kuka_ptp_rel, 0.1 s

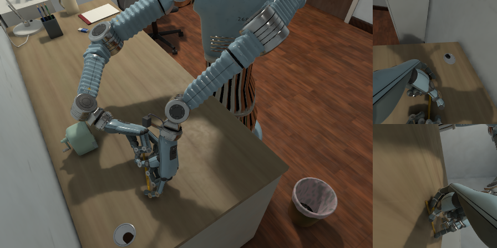R joints 50 62 -43 68 -52 68 39, 592 -224 773, 65 19 -74, -41 90 -13, 28, tips 16 67 127, 25 111 128, 7 111 127, -9 63 71, -20 61 62. L joints 110 11 -120 60 -93 28 -27, 672 -193 796, 3 -85 -53, -68 -40 61, 47, tips 16 -40 127, 17 -138 128, 7 -69 82, -9 -63 72, -20 -61 63. Torso joints 294. Camera 1003 56 1487, -62 -18 -77, -21 98 -6

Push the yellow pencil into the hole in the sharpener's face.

R: GRIP(28.3)
L: PTP_REL {A1 -0.14, A2 -0.11, A3 -0.14, A4 -0.04, A5 -0.26, A6 -0.13, A7 0.29}
L: GRIP(47.2)
